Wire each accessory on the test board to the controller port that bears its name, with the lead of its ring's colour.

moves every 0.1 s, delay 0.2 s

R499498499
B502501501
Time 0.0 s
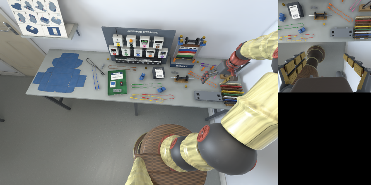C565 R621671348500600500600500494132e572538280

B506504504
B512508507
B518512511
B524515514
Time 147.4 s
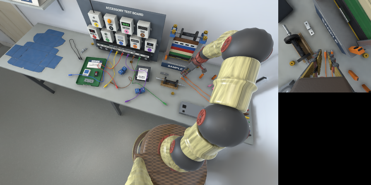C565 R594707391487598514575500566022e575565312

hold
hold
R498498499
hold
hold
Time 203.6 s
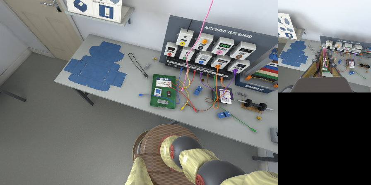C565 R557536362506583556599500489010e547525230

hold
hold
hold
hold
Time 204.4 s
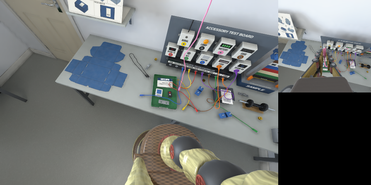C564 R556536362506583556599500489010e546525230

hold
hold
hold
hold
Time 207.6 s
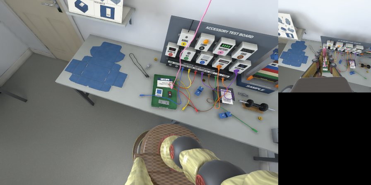C564 R556536362506583556599500489010e546525230

R494498502
R486498505500499500500
R475499510500498500500
R465499515500497500500
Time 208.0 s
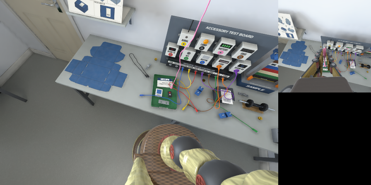C564 R556536362506583556599500489010e547525231

R455499520500497501500
R448499523500496501500
R445498524501496501500
R444498524501496501500
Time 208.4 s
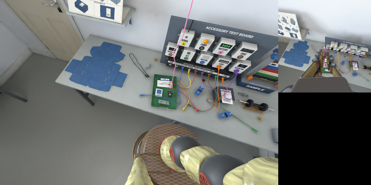C564 R541536369505583556600499492010e548525238

R445498524501496501500
R445499524501496501500
R445499524501496501500
R445498524501495501500
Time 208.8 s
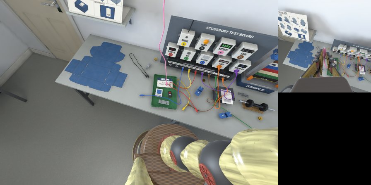C565 R518536380502583556600499497010e546524252

R445498524501495501500
R447499524501496501500
R453499521501497501500
R460498517501497501500
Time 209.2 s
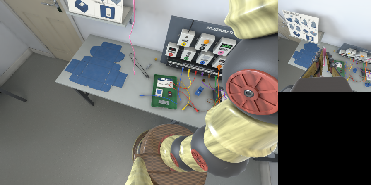C565 R494536391498583556600500503010e536527268

R472498512
R483499507500498500500
R495509503
R503521500
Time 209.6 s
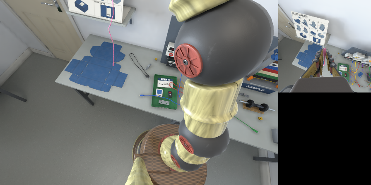C565 R478536398496582556600500507010e526532281

R509535498501500501500
R511546497
R514557496
R519561495499501500500
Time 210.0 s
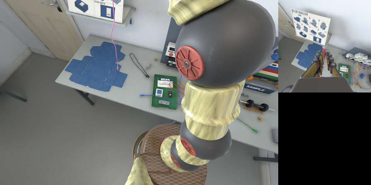C565 R475542400496583556600500508010e528531278

R530557488497502500500
R541548479496503500500
R550536471496504500500
R555528467495505499500
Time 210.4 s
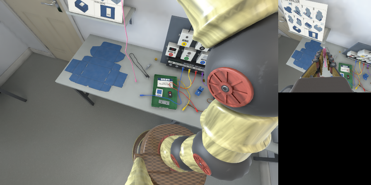C565 R483569398496583556600500507010e536528267

R556526467494505499500
R555528469494505499500
R554532473494505499500
R553536476494505499500
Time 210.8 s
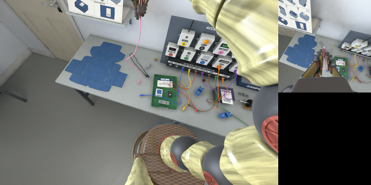C565 R502582387499585552600501502010e545527253

R551540481494505500500
R550544485494506500500
R548548490494506500500
R545551494494505499500
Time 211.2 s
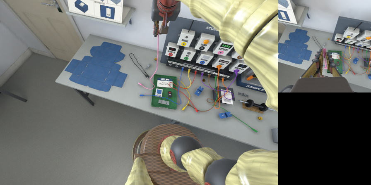C564 R523597377502589545600501495010e548528244

R542553498495505499500
R539555501495505500500
R537556503495505500500
R536557505495505500500
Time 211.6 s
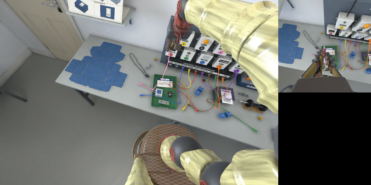C564 R542618373504593537599500488010e547529247

R535558507496505500500
R533559508496505500500
R530559510496505500500
R528560513496505501500
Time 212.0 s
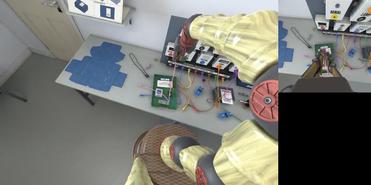C565 R559645375505596529598500480010e549532262

R525559516496504501500
R522559518496504501500
R519555520497504500500
R517550521498503500500
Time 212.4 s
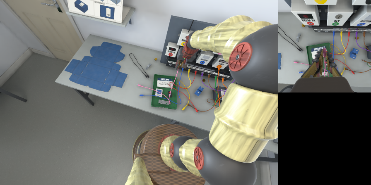C565 R571671380505597522596501473010e553540283

R513543522499502500500
R511539523
R509534523
R508531523501500500500
